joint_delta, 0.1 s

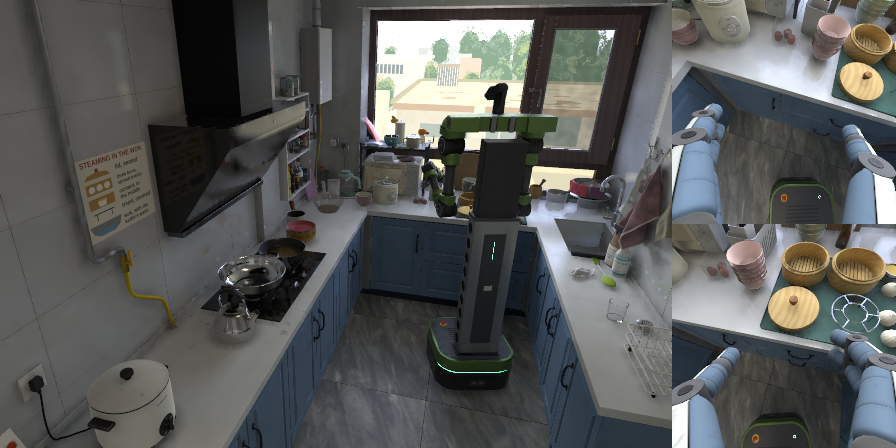R joints -2 -9 126 40 -76 81, 537 -136 478, 70 0 -72, 0 -100 0, 100, tips 0 -59 146, 12 58 147, -12 58 147. L joints 11 -9 134 49 -93 77, 501 193 513, 67 -5 -74, -7 -100 1, 126, tips 0 75 145, 12 -74 147, -12 -74 147. Torso joints 768. Base. Camera -2413 927 1437, 92 -2 -38, -2 -100 0

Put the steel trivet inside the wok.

R497497504498501502501t500500500i500500500m500500500 L504497503503498498500i500500500m500500500 B548476453
